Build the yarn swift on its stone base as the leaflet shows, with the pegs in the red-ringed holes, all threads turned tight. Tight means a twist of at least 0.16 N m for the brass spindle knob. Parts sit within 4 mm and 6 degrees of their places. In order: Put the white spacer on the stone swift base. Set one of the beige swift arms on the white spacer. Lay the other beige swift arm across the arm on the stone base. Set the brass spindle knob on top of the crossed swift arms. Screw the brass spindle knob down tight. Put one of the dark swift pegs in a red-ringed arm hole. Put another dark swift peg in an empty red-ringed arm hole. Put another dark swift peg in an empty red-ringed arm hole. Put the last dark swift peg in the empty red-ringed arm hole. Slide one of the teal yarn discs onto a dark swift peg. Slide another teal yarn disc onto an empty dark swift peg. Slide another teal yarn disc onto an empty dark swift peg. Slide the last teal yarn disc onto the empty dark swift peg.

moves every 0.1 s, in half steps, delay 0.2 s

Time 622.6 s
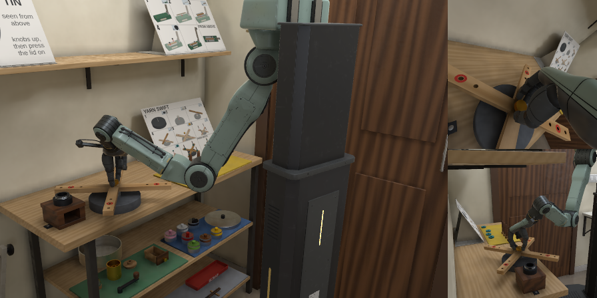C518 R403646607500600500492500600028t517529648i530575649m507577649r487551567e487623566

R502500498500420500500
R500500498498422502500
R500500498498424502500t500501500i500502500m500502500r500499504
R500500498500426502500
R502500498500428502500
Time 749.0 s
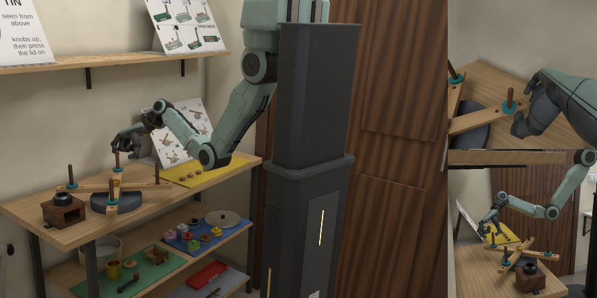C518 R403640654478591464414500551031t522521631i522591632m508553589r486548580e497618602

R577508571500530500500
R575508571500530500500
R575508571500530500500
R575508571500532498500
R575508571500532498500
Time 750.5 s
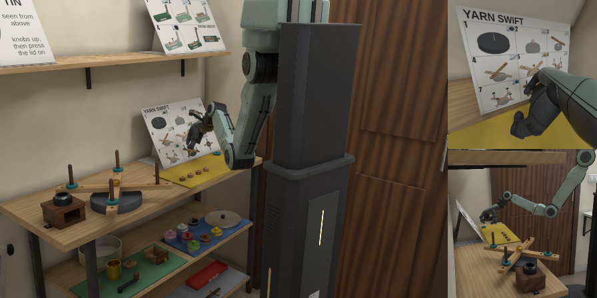C518 R465646715458590493486501599031t522521631i522591632m508553589r486548580e520620609

R573516571502532500500
R573518571500532498500
R571518571500532498500
R571520569502532498500
R567524565502530498500
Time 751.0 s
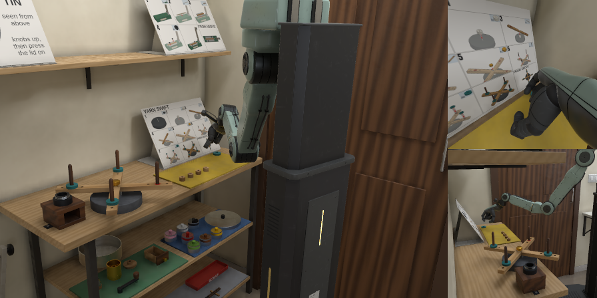C518 R484651733457590505513501599031t522522631i522591632m508553589r486548580e524616618

R550532550502528498500
R531538533502526498500
R515534515502520498500
R502522504502512498500
R496512498
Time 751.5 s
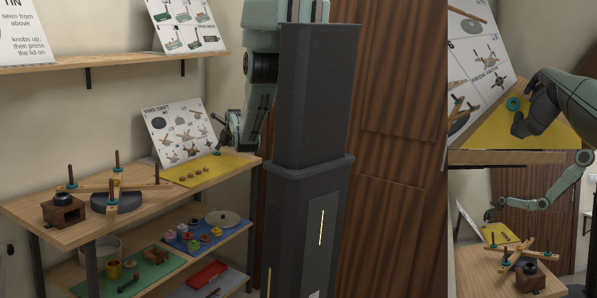C518 R502658750461591516540501592031t522522631i522591632m508553589r486548580e526609627

hold
hold
hold
R496504504
R492510506
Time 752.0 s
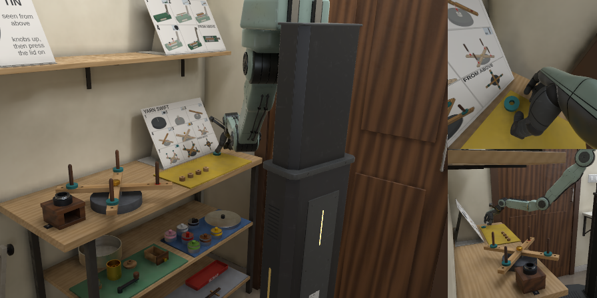C518 R503662752463591520547500588031t522522631i522591632m508553589r486548580e525609626

R484516511
R481522513
R479522513
R480522511
R484516507
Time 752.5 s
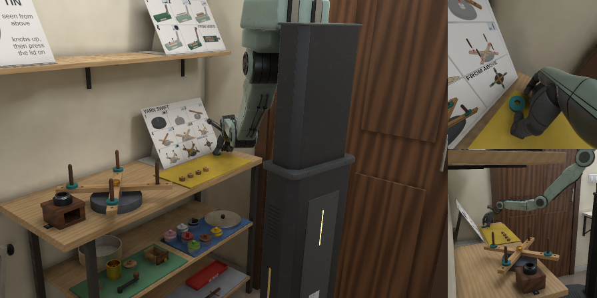C518 R499667754463591519547500588031t522522631i522591632m508553589r486548580e523606630

R490510504
hold
Ri500501500
hold
Rt500501499i500499499
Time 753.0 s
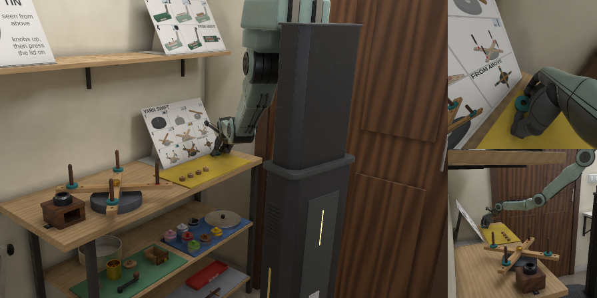C518 R496669756463591520547500588030t522522630i522590632m508553589r486548580e521603633

Rt501505499i501495499
hold
hold
R500506498t500502500i500495500
Rt500503500i500495500
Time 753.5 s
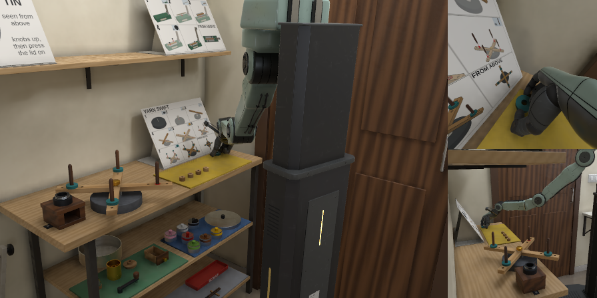C518 R496669756463591520547500588024t522526629i523586630m508553589r486548580e521603633

Ri500495500
Rt499500500i500499500
Rt500502499i501498499m500500498r500500498
Rt500503499m500499496r500500496
Rt500504499i501496499
Ri500496499m500500496r500500496
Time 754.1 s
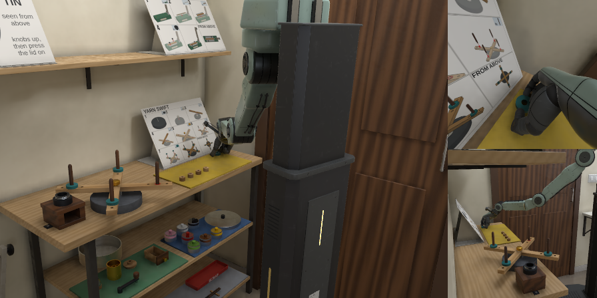C518 R496669756463591520547500588021t523528628i523582630m508553588r486548579e521603633

Rm500500496r500500497
Rm500500496r500500497
Rm500500496r500501497
hold
R502496500m500501497r500501497
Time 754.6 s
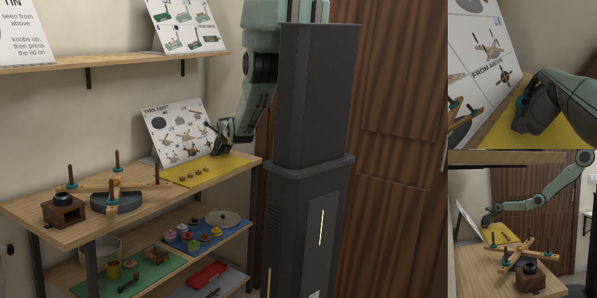C518 R496669756463591520547500589019t523529628i523582630m508552582r486548573e521603633

R502488500
R500472500500498500500r500501498
R500462496500492500500t499500500i500497500m500500501r500501500
R495458480500486500500m500500502r500500502
R486460463500482500500m500500503r500500503
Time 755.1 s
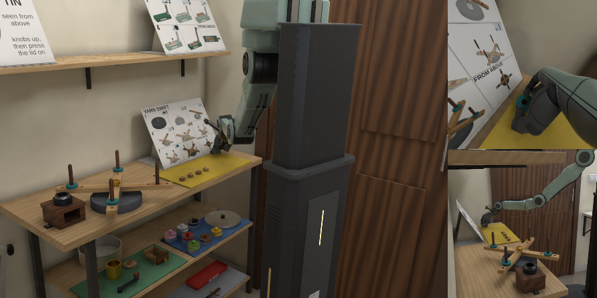C518 R496665756463591519545500589020t523529628i523583630m508553578r486550569e521604632

R477466443500480502500
R471470427500480502500
R466474417500480500500t500502499i500496498
R464472413498478500500i501496498
R464472409498476500500m500500499r500500499
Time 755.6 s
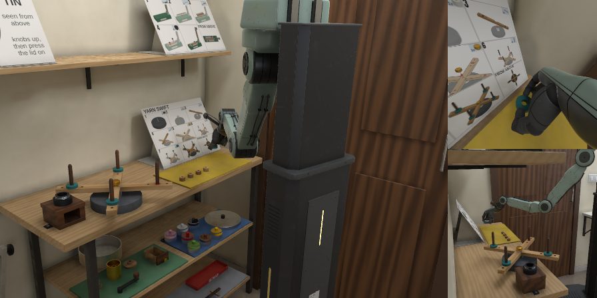C518 R492656743460591514532499595020t522528629i523583631m508553581r486550572e523614621

R464474409498474500500t500503499m500500498r500500498
R464474409498474502500m500500497
R464472409498474502500r500501498
R462474408496474500500
R462476408496476500500
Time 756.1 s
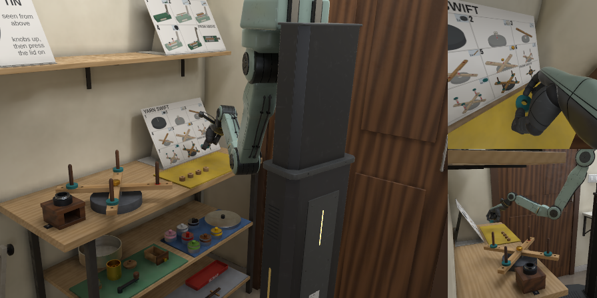C518 R481647716458591505508499600020t522529629i523582630m508553579r486550570e524624604

R464476409498476502500
R462474408498474502500
R462474408498474500500
R464476409498474500500
R462478408496474500500
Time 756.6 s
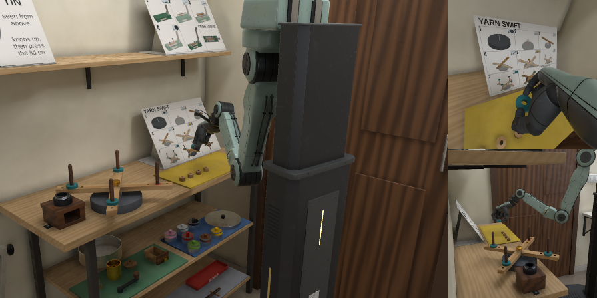C518 R472641692458591496488499599020t522529629i523582630m508553578r486551569e525629591

R462480408496476500500
R462478408498476502500
R462478406498474502500
R462480406498474500500
R462482408498474500500
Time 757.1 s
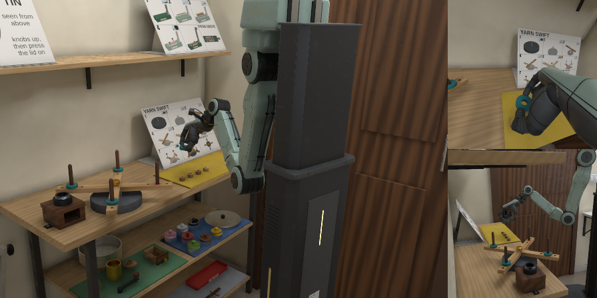C518 R461634664461591486464499593020t522529629i523582630m508553578r486551569e526632580

R462482408498474500500
R462480408498476500500
R462480406496476500500
R460482406496476500500
R462482412498476502500
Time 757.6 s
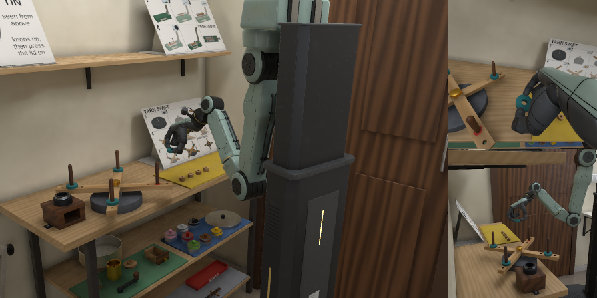C518 R451628637466591477443499582020t522529629i523582630m508553578r486551569e526633572

R466484417498478502500
R473492433498482500500
R480502453498486500500
R487512473
R496520490t501502499
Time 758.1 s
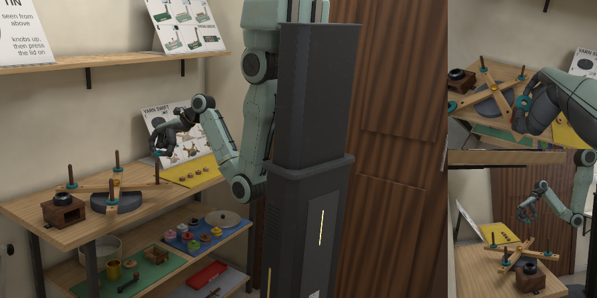C518 R443625615471591471429500570020t522529629i523582630m508553578r486551569e526634568

R500516498t501501499i500497499m500500501r500499501
R500506500m500500502r500499502
Rm500500503
Rr500499502
Rt500501500
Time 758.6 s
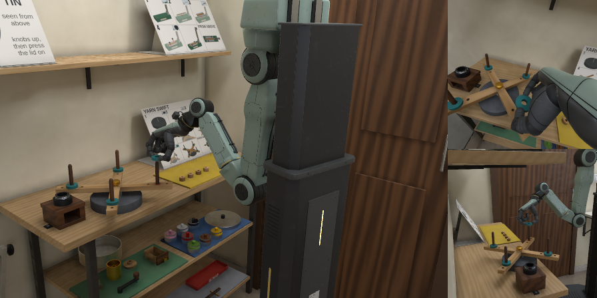C518 R442628613471591469427500569020t523529629i523583630m508553580r486550571e528634565

R500506500
R498512500500498500500
R498520500
R500526500
R502532500
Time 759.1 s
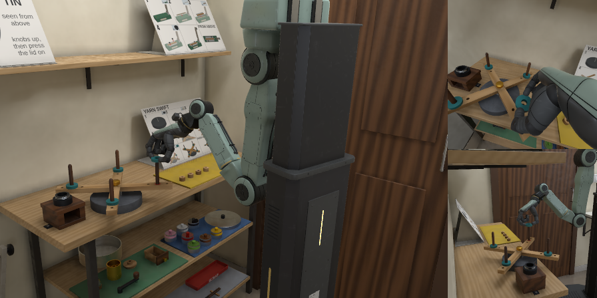C518 R442629613471591469427500568020t523529629i523583630m508553581r486549572e529634565

R500538500
R500550500
R500560500
R500560500
R500550500
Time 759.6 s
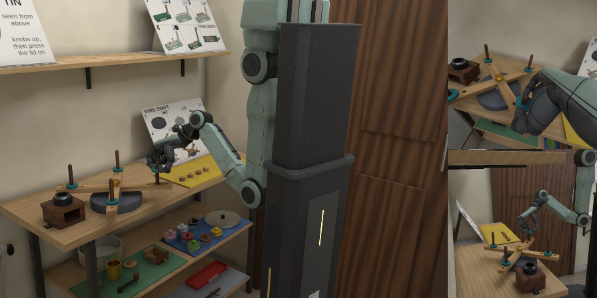C518 R442641613472591469426500568020t523529629i523583630m508553581r486549572e533634560

R502538500
R500524500
R500512500t499501499
R500504500
hold
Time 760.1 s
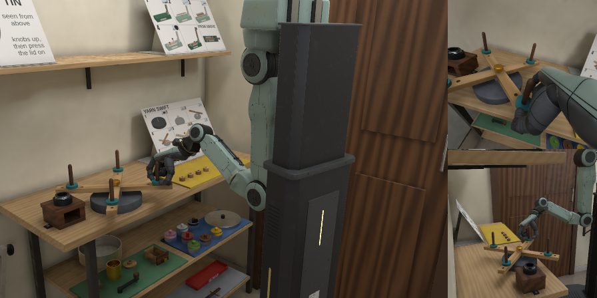C518 R442652613471591469427500568020t523529629i523583630m508553581r486549572e538634555

Rm500500501
hold
Ri500499500
Rt500499500i500501500m500500499
hold
Rt500499500
Rt500499500i500501500
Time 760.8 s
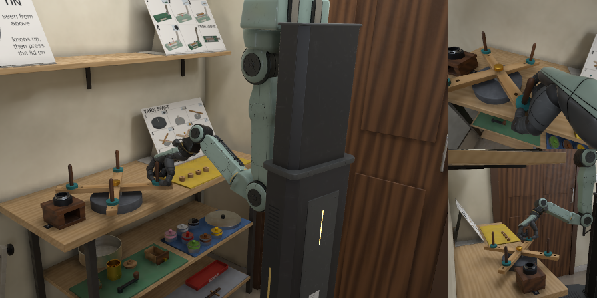C518 R442652613471591469427500568021t523528629i523583631m508553582r486549572e538634555

Rt500497500i500502500
Rt499494501i499506500m500500502r500500501
Rt499495501m500499505r500499504
Rm500499506r500499505
Rm500500505r500499505
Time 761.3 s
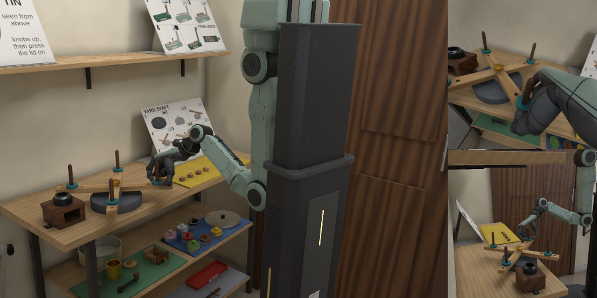C518 R442652613471591469427500568026t522524629i522587631m508553581r486549573e538634555

Rt500501500m500500503
Rm500500502r500500502
R504496504
R508490508
R513478513
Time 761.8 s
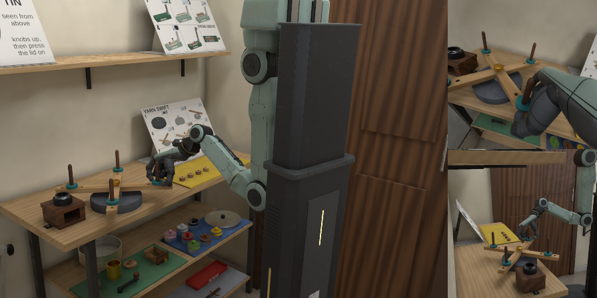C518 R442652613471591469427500568030t522522630i522590631m508552589r486548579e538634555

R519466521
R523452525
R523440525
R519438519
R513444515
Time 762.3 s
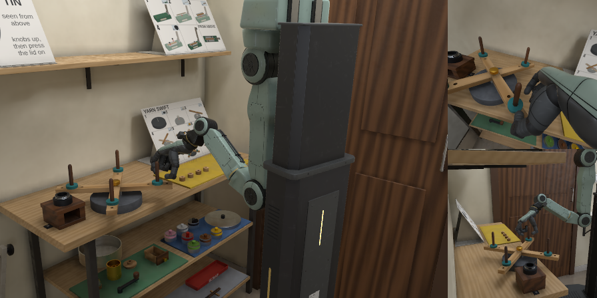C518 R446645618471591469427500568029t522523630i522590631m508552589r486548579e535634558

R509458512
R506472508
R504486504
R500496500
hold
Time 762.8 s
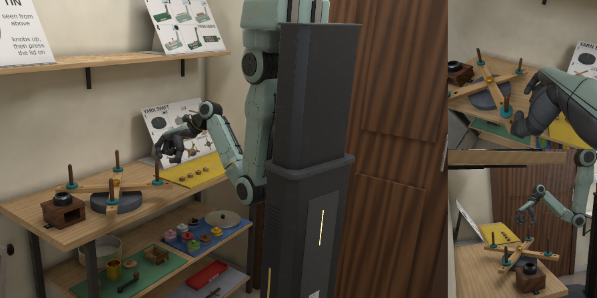C518 R450631622471591469427500568029t522523630i522590631m508552589r486548579e530634565

R500500500
hold
hold
hold
hold
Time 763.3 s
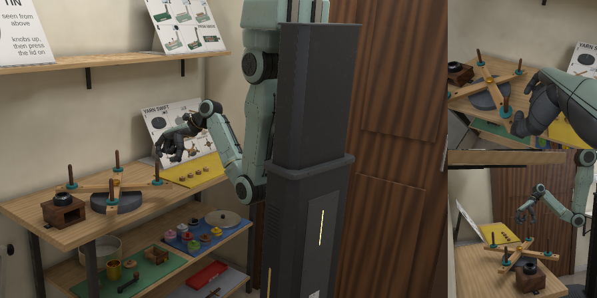C518 R450631622471591469427500568029t522523630i522590631m508552589r486548579e529634566

hold
hold
hold
hold
hold
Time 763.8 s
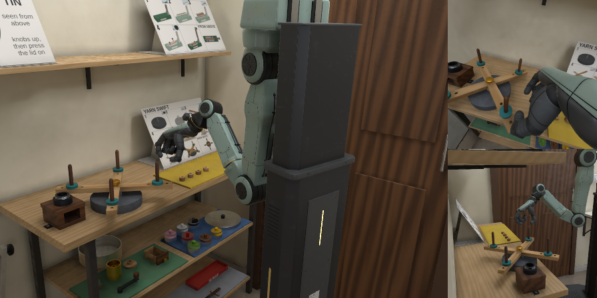C518 R450631622471591469427500568029t522523630i522590631m508552589r486548579e529634566

done
